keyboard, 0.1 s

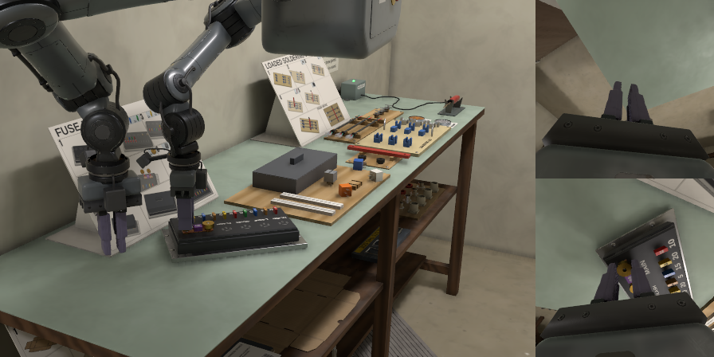R -169 575 1384, 0 100 0, 1 0 100, 25. L -258 498 1091, 0 100 0, 91 0 41, 14. Base. Camera 649, 0 33 95, 100 -1 0

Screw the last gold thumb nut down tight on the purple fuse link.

R> e13 x24
